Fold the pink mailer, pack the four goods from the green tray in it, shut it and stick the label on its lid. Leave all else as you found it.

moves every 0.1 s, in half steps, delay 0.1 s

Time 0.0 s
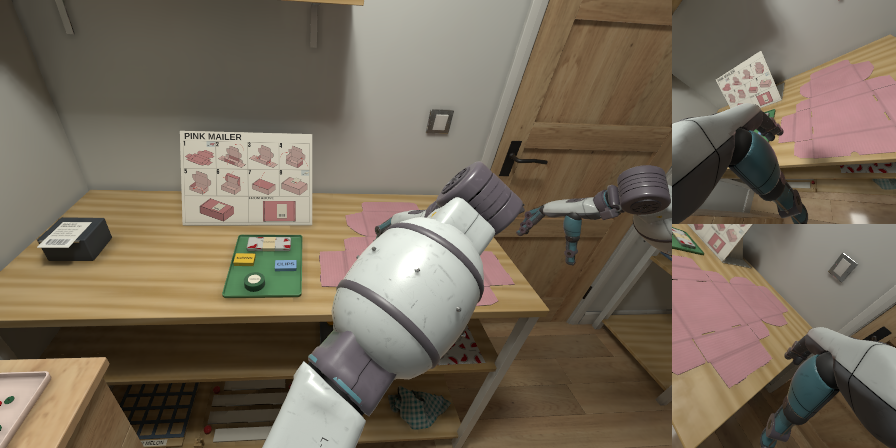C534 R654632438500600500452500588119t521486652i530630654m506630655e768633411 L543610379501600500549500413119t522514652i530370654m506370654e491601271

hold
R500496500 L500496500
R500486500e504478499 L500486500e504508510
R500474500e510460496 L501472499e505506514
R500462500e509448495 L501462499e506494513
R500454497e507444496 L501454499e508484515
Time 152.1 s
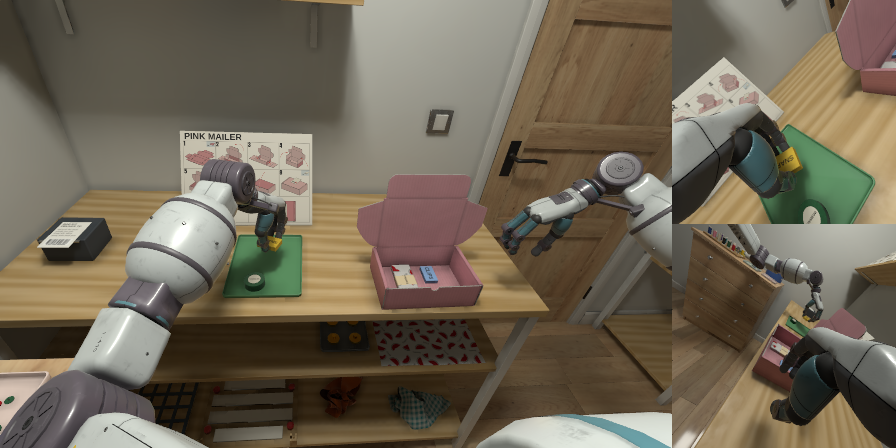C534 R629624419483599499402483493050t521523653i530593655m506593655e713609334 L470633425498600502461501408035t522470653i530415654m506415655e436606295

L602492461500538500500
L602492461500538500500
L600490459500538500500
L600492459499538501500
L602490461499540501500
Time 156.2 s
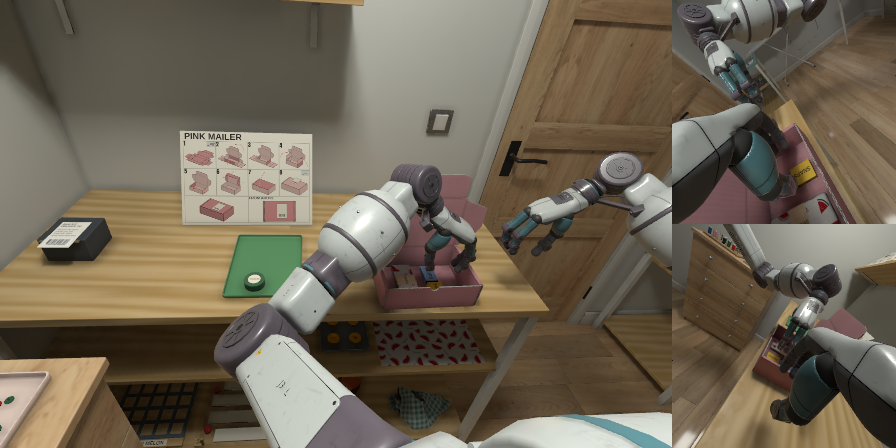C534 R629624419483598499402483493050t521523653i530593655m506593655e713609334 L573632412500600504401500488051t521478653i530406655m505406655e477617334

L398488497500498500500t500508500i500492500m500493500
L391494498500496500500
L391500495
L394500495499498501500
L395500496499496501500
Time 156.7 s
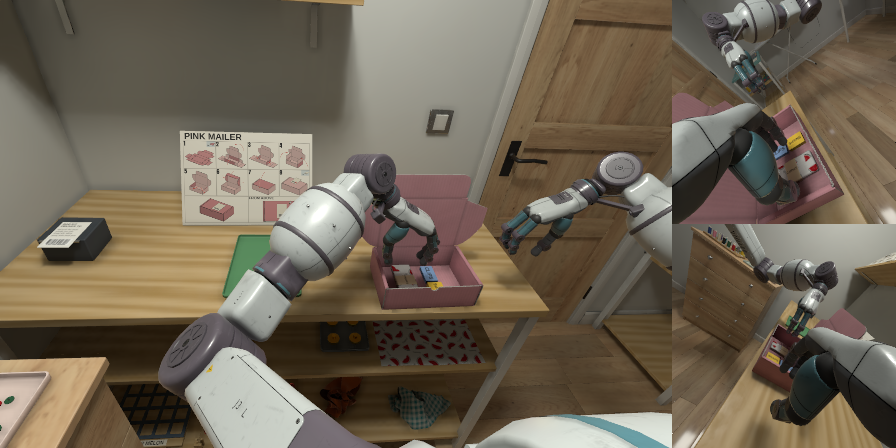C534 R629624419483599499402483493050t521523653i530593655m506593655e713609334 L545630410500600505401500486066t521485653i530398655m505399655e460614322

L394500495500496500500
L393500496
L391500498500498500500
L392502499499496501500
L394502501499496501500e457476463
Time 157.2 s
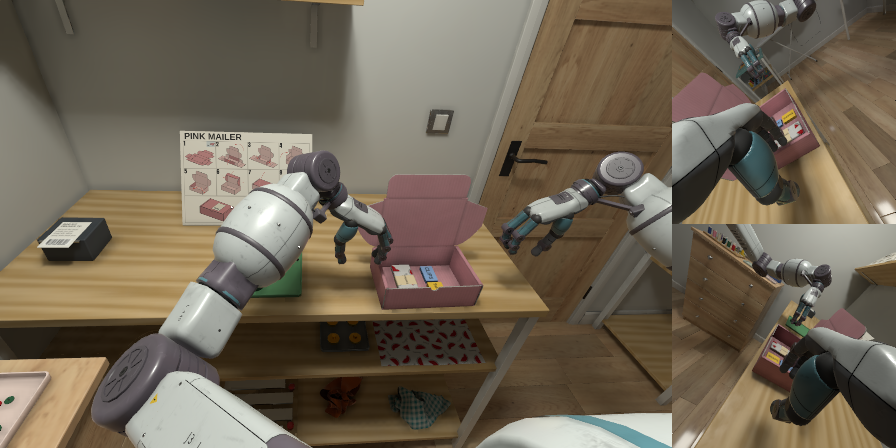C534 R629624419483599499402483493050t521523653i530593655m506593655e713609334 L517630409500600505401501483066t521486653i530398655m505399655e447610310

L395508502499496501500e462476467
L394510503497494500500e468480470
L392510505496494501500
L393512506496494501500
L395510508
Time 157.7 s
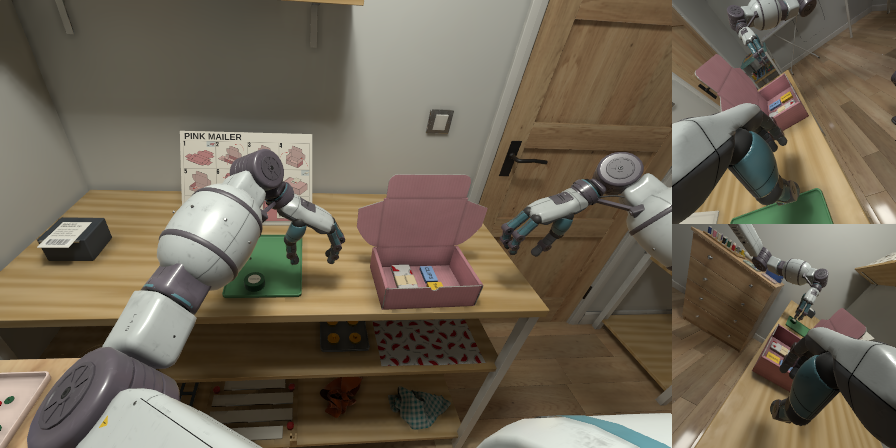C534 R629624419483599499402483493050t521523653i530593655m506593655e713610334 L488632409500600503402501478066t521486653i530398655m505399655e439605302

L395510505497496500500
L395512505496494501500
L398518508496494501500
L410542510499494501500
L428560513500494503500
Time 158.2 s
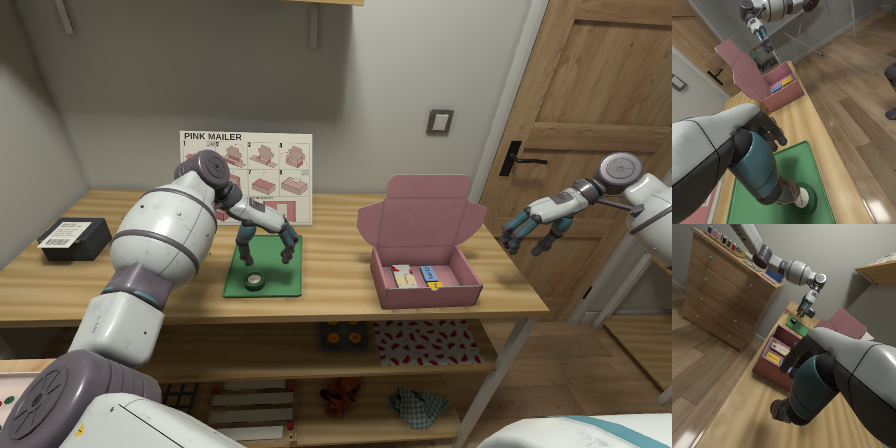C534 R629624419483599499402483493050t521523653i530593655m506593655e713609334 L461637410501600500404501474066t521486653i530398655m505399655e436603300

L461548508500496503500
L488516505
L501500501
hold
hold
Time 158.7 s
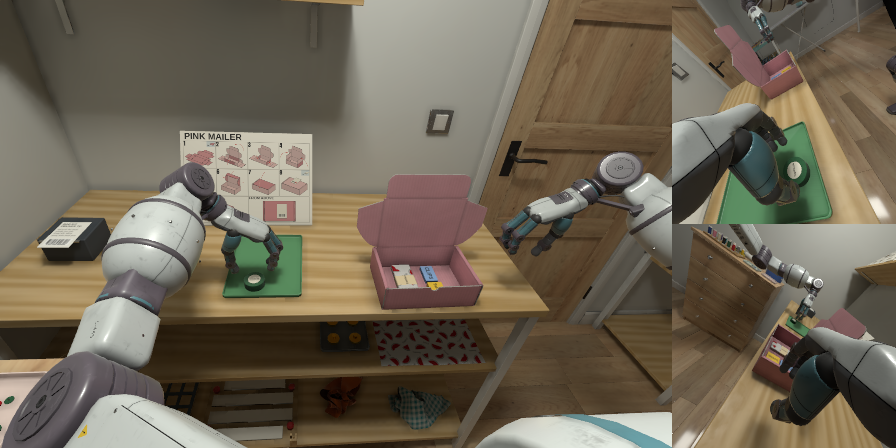C534 R629624419483599499402483493050t521523653i530593655m506593655e713610334 L456643411500600500404500472066t521486653i530398655m505399655e437604300

hold
L500532500e500504497
L501560501
L501564501
L500544503
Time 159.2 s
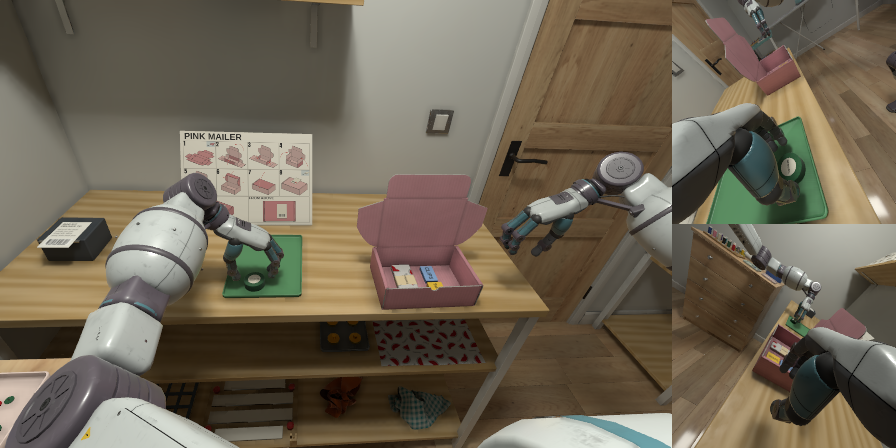C534 R629624419483599499402483493050t521523653i530593655m506593655e713610334 L456653412500600500404500472066t521486653i530398655m505399655e438606299

L500522500
hold
hold
L500500500t500497500i500502500m500502499
Lt500493500i500505500m500506499
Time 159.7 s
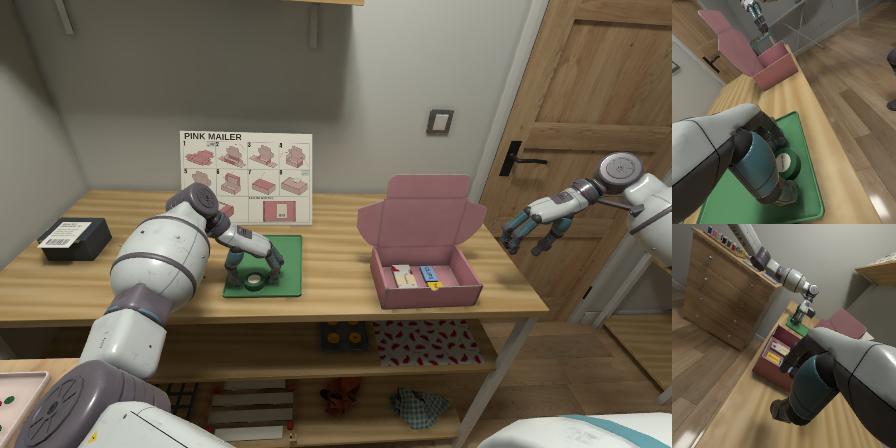C534 R629624419483599499402483493050t521523653i530593655m506593655e713609334 L456655412500600500404500472066t521485653i530399655m505399655e439607299

Lm500505500
Li500505500m500505500
Lt500497500i500505500m500504500
Lt500497500i500505500m500505500
Lt500497500i500505500m500505500
